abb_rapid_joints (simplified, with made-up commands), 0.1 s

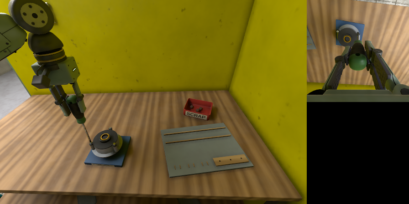R joints -82 111 63 100 63 111 131, 611 196 248, 1 1 -100, -37 93 1, 31. Torso joints 609. Base. Camera 359 -165 511, 75 30 -58, 33 -94 -6
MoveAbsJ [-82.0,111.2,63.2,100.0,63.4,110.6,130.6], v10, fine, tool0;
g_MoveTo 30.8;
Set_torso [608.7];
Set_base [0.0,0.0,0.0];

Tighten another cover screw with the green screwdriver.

MoveAbsJ [-82.3,112.0,63.4,99.3,62.3,110.3,127.1], v40, fine, tool0;
g_MoveTo 21.6;
